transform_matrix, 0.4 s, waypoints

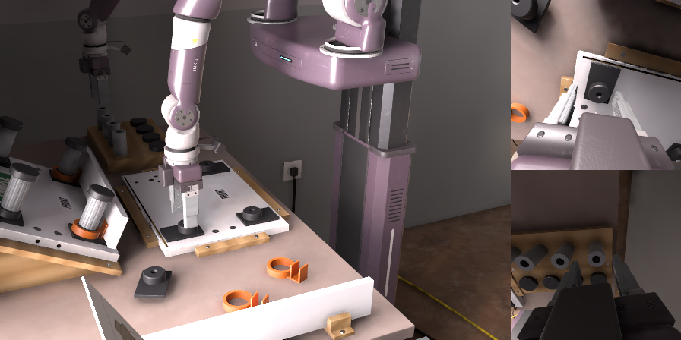R 464 -505 137, -1 0 -100, 11 -99 0, 56. L 430 166 66, 0 1 -100, 5 -100 -1, 62. Base. Camera 772 1274 671, -38 -83 -40, -91 41 1
right matrix: 0.993 0.115 -0.008 0.464 0.115 -0.993 0.002 -0.505 -0.007 -0.002 -1.000 0.137; gripper: 0.056
left matrix: 0.999 0.052 0.003 0.430 0.052 -0.999 0.005 0.166 0.003 -0.005 -1.000 0.066; gripper: 0.062
base: 0.000 0.000 0.000

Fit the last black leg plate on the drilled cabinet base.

right matrix: 0.993 0.115 -0.007 0.464 0.115 -0.993 0.000 -0.505 -0.007 -0.001 -1.000 0.137
left matrix: 0.969 0.248 0.001 0.491 0.248 -0.969 0.003 0.238 0.002 -0.002 -1.000 0.080
